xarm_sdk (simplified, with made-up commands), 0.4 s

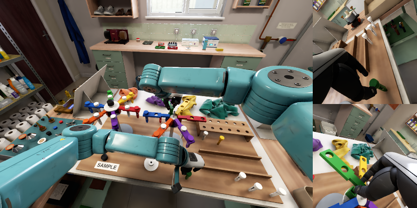R 531 -3 274, 9 1 -100, 62 -78 5, 3, tips 18 34 124, 16 60 126, 7 45 62. L 331 -102 105, 0 0 -100, -38 92 0, 17, tips 15 -24 124, 16 -69 125, 6 -43 74. Base. Head 8 41. Camera 133 12 630, 75 10 -65, 14 -99 0
right.set_servo_cartesian([531.2, -3.3, 273.8, 177.2, -4.5, 38.5])
right.set_gripper_position(27)
right.move_thumb(17.9, 34.2, 124.2)
right.move_index(15.7, 59.6, 125.6)
right.move_middle(6.6, 44.9, 62.4)
left.set_servo_cartesian([331.1, -102.3, 105.0, -179.8, -0.2, -157.6])
left.set_gripper_position(154)
left.move_thumb(15.4, -24.1, 124.2)
left.move_index(15.5, -69.5, 125.2)
left.move_middle(6.5, -43.5, 73.7)
base.move(0.0, 0.0, 0.0)
head.move(7.9, 40.8)

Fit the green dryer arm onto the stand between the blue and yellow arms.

right.set_servo_cartesian([530.8, -3.3, 269.1, 176.1, -6.5, 39.0])
right.set_gripper_position(0)
right.move_thumb(17.2, 48.2, 120.2)
right.move_index(18.2, 44.3, 120.4)
right.move_middle(6.6, 45.0, 62.4)
left.set_servo_cartesian([331.1, -102.4, 105.1, -179.8, -0.2, -157.6])
left.set_gripper_position(155)
left.move_thumb(15.6, -24.4, 124.2)
left.move_index(15.5, -69.3, 125.1)
left.move_middle(6.5, -43.6, 73.9)
base.move(-0.1, -0.1, 0.0)
